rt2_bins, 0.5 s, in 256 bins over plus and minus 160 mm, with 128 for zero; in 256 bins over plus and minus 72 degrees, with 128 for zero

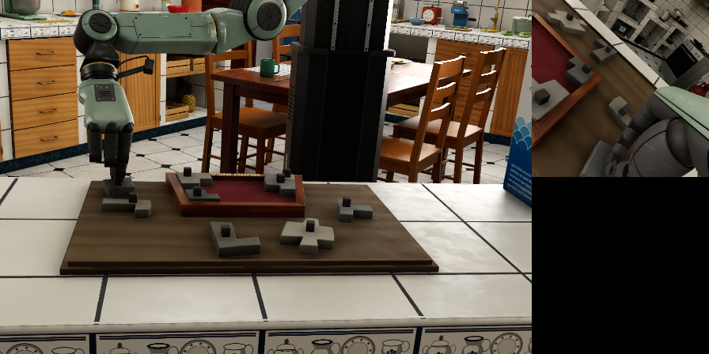R 419 -573 958, 0 0 -100, 99 16 0, 0, tips 20 42 148, 21 69 150, 8 52 84, -13 48 74. Base. Camera 1538 -542 1325, -93 20 -31, 19 98 6

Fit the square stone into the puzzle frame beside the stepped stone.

0 138 160 162 129 128 124 255 128 127 128 128 128 128 128 128 123 128 129 124 128 128 128
